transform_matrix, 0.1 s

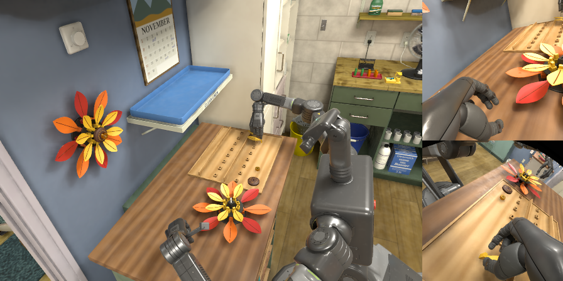R 474 -487 57, -11 -5 -99, -15 99 -4, 7, tips 15 31 124, 16 63 126, 6 44 74, -10 40 66, -21 40 59. L 533 248 63, -8 -37 -93, -78 60 -17, 26, tips 15 -26 124, 24 -68 126, 6 -67 125, -10 -40 66, -21 -39 60. Base. Camera 145 752 920, 38 -73 -57, -90 -42 -6
right matrix: -0.982 -0.154 -0.107 0.474 -0.149 0.987 -0.053 -0.487 0.114 -0.036 -0.993 0.057; gripper: 0.007; thumb: 0.015 0.031 0.124; index: 0.016 0.063 0.126; middle: 0.006 0.044 0.074; ring: -0.010 0.040 0.066; little: -0.021 0.040 0.059
left matrix: -0.620 -0.780 -0.083 0.533 -0.708 0.602 -0.369 0.248 0.338 -0.170 -0.926 0.063; gripper: 0.026; thumb: 0.015 -0.026 0.124; index: 0.024 -0.068 0.126; middle: 0.006 -0.067 0.125; ring: -0.010 -0.040 0.066; little: -0.021 -0.039 0.060
base: 0.000 0.000 0.000

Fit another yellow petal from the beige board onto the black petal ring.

right matrix: -0.982 -0.154 -0.107 0.473 -0.149 0.987 -0.052 -0.487 0.114 -0.035 -0.993 0.043; little: -0.021 0.040 0.060
left middle: 0.006 -0.068 0.125; ring: -0.010 -0.040 0.067
